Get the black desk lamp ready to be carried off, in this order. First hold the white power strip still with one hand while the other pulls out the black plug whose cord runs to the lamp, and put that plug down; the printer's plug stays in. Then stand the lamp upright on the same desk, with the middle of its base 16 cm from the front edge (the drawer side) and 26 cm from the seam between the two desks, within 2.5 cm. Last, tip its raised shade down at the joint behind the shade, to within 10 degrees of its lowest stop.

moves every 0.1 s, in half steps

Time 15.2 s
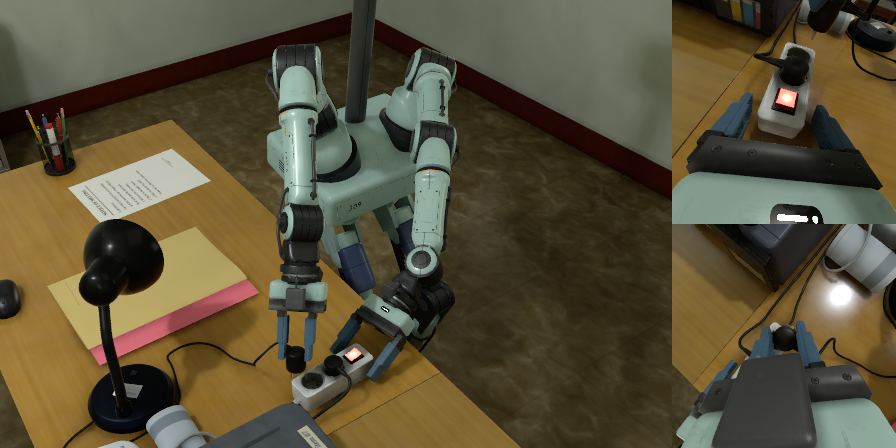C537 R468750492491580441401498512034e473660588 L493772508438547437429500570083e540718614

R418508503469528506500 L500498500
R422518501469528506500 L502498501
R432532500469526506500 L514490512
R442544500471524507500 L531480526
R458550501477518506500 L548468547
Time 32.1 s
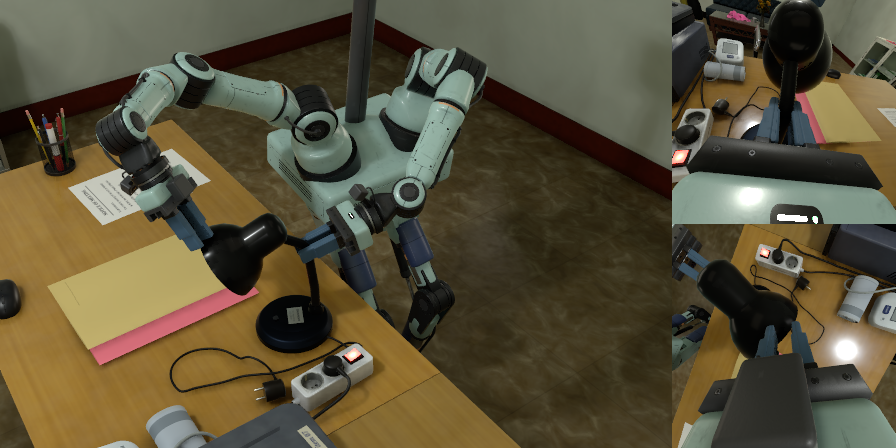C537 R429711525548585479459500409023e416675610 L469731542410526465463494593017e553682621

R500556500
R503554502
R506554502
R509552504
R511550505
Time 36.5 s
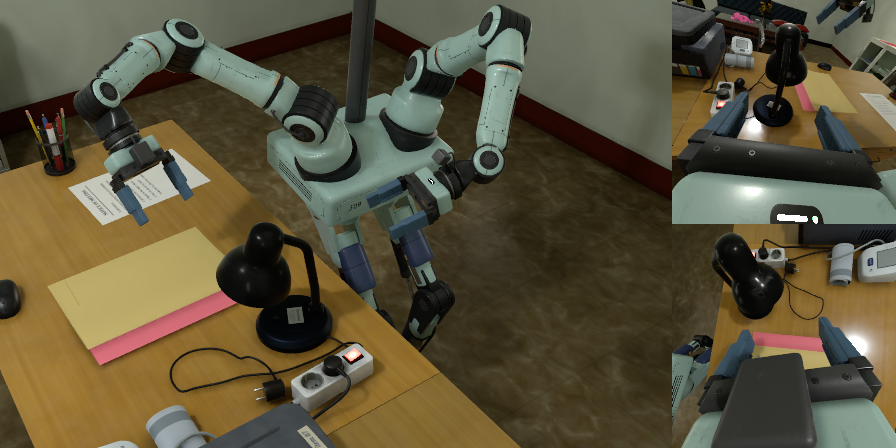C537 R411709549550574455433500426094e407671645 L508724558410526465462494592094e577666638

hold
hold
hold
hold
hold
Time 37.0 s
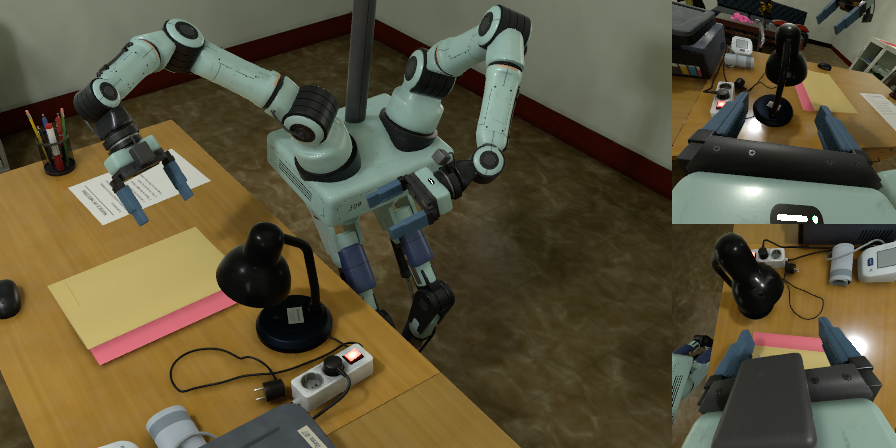C537 R411709549550574455433500426094e407671645 L508724558410526465462494593094e577666638

done
